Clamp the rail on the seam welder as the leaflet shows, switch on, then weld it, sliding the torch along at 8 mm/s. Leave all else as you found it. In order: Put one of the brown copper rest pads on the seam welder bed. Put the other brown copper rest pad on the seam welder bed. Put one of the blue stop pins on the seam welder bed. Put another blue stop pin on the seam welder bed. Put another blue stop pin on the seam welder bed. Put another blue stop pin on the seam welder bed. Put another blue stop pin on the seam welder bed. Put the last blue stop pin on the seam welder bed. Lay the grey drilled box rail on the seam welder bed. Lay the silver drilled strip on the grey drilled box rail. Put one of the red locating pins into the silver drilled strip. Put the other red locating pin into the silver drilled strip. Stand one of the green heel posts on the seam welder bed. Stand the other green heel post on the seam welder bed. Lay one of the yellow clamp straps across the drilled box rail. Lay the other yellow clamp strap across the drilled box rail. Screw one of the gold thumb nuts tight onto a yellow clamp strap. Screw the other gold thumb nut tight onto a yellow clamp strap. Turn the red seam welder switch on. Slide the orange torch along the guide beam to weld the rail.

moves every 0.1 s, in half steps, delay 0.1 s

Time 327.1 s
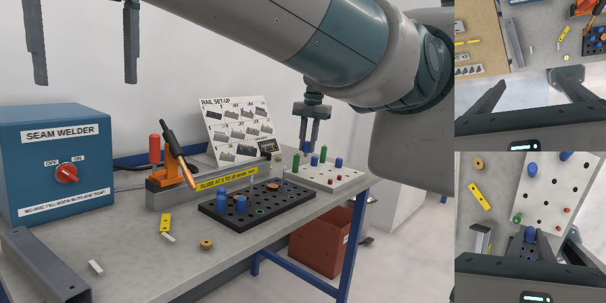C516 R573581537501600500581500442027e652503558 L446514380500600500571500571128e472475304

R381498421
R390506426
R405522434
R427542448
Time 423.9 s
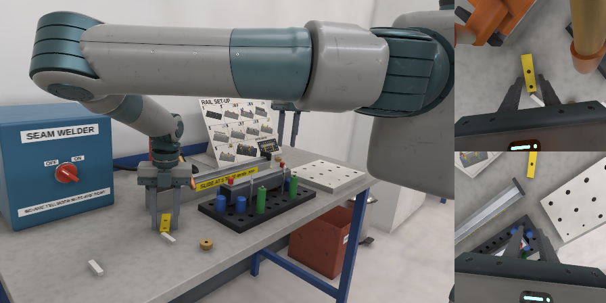C516 R557575530500600500600500505034e637498558 L465611439500600500599500512042e448504366

L502498499501500502460
L502498499501500502460
L502498499500500500460
hold
L502490499
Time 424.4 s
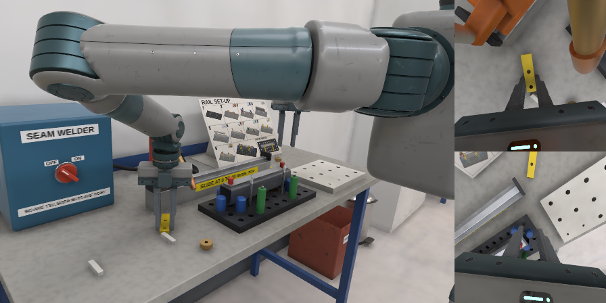C516 R557575530500600500600500505034e637498558 L465611440500600500599500512023e448504366

L502476499
L502454499
L502434499
L502412499e501452488
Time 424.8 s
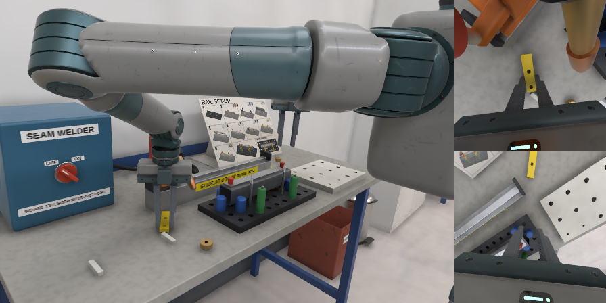C516 R557575530500600500600500505034e637498558 L465607440500600500599500512023e448501364

L502388499e503442483
L502370499e505430478
L502362499
L504358498
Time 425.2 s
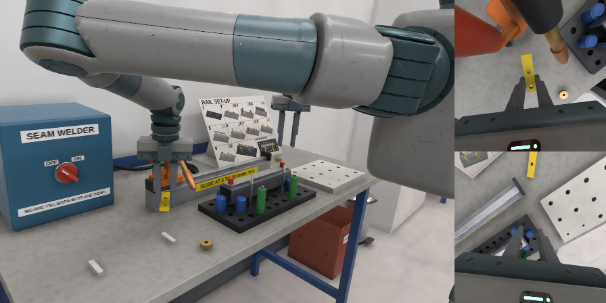C516 R557575530500600500600500505034e637498558 L465589440500600500599500512023e449491360

L504360500
L512370503e510440493
L527390510500498500500e510444506
L548418517500490500500
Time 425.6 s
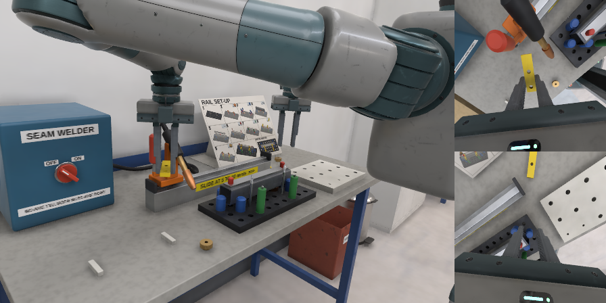C516 R557574530500600500600500505034e637498558 L466567440500600500599500512023e451481358

L572448526500478500500
L591476534500468500500
L611502543500462500500
L622516546500462500500e508482607
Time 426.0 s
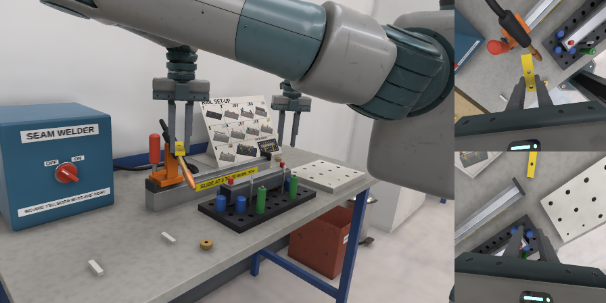C516 R557575530500600500600500505034e637498558 L475559444500600500598500522023e451476363

L630524549500462500500e514482617
L631526548501462497500e521486623
L631528548501460497500
L630526549501460497500
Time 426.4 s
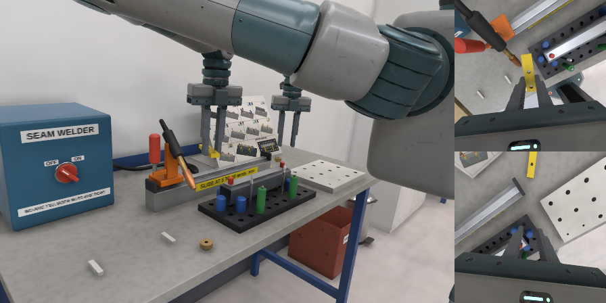C516 R557575530500600500600500505034e637498558 L496562452499600499591501542023e453473382

L630526549502460499500
L621532545502462499500
L609540539502466499500
L580550529502476499500e534526590
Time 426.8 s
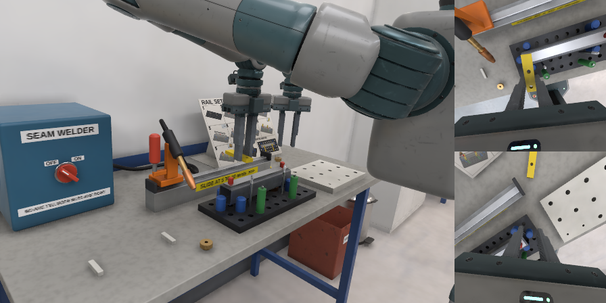C516 R557575530500600500600500505034e637498558 L519568461499600500577501564023e461474409

L549556514502486499500e519534559
L520548506e508532531
L506530499e502524514
hold
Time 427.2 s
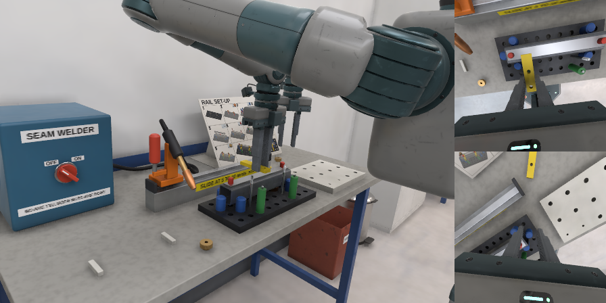C516 R557575531500600500600500505034e637498558 L527576464500600500571500570023e464477417

hold
hold
L500508496
L498516496
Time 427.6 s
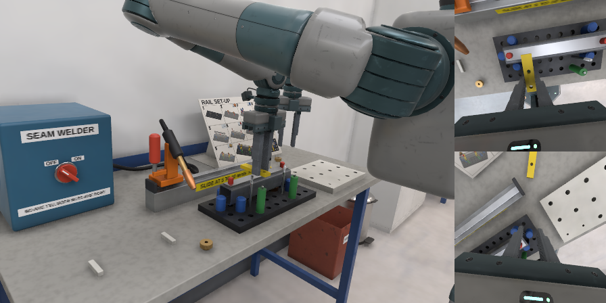C516 R557575530500600500600500505034e637498558 L527578464500600500571500570023e464479417

L498522496
L498520496
L501520497
L501522497
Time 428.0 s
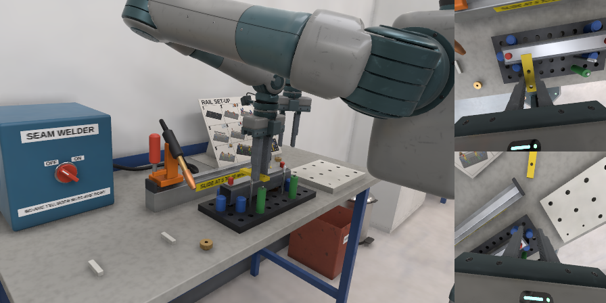C516 R557575530500600500600500505034e637498558 L527582464500600500571500570023e464481418

L501524497
L501522497
L499522498
L501520497
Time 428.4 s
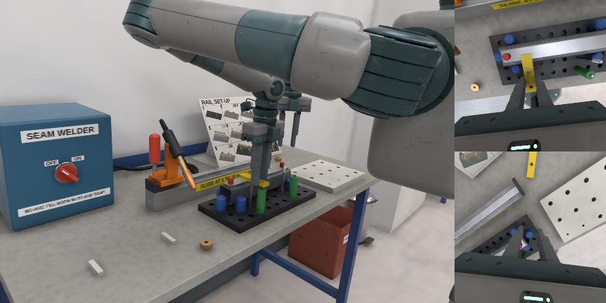C516 R557575530500600500600500505034e637498558 L527586464500600500571500570023e464485419

L501514497
hold
hold
R499484507500500500505 L501500497500500500515
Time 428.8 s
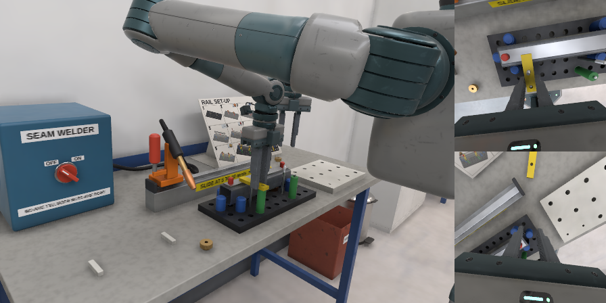C516 R557575530500600500600500505034e637498558 L527588464500600500571500570023e464486419

R496474524 L501496497
R492484557 L501474497
R486508586 L498448496500498500500
R483530610 L486432489500490500500e491450467
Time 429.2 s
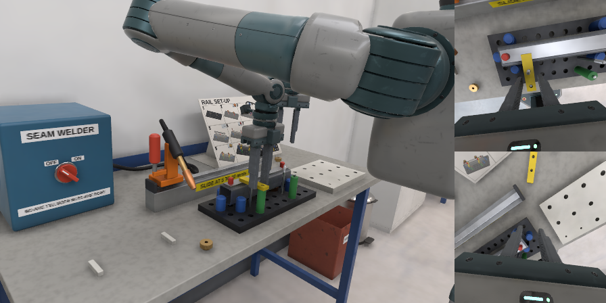C516 R556573538500600500600500505039e638497558 L527585464500600500571500570038e464484419

R482540617 L470432479500480500500e485448450
R483542619 L451444466500468500500
R481542619 L435458456500460500500
R482544617 L425468449500454500500
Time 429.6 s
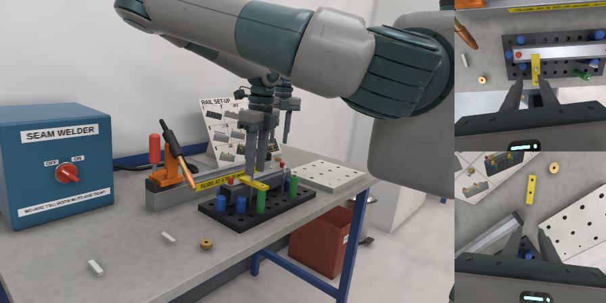C516 R553579555500600499600500505039e638500558 L522576461500600500562500578038e462478412

R482548612 L422472446500452500500
R485556595 L422474448500450500500
R489566578e461532496 L428480450500452500500
R492574557 L446502461500464500500
